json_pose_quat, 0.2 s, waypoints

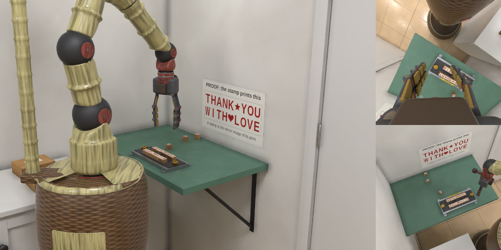R 348 -207 212, 0 0 -100, 25 97 0, 70. Camera -1448 -416 723, 96 7 -28, 7 -100 1
{"arm": {"position": [0.348, -0.207, 0.212], "rotation": [0.002, -0.127, -0.992, 0.000], "gripper": 0.070}}

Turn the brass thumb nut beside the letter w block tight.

{"done": true}
